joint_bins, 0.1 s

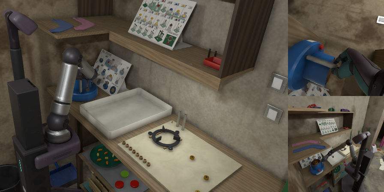R joints -24 23 11 105 -92 -47 -13, 433 434 197, 57 67 -47, -76 65 0, 5, tips 16 32 124, 17 59 126, 7 45 63, -10 43 56, -22 42 51. Torso joints 565. Base. Camera -425 -1140 1008, 62 64 -46, 75 -66 9

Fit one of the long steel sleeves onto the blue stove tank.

128 128 128 128 128 128 128 0 128 128 128 128 128 128 128 128 128 128 128 128 128 128 128 128 128 128 128
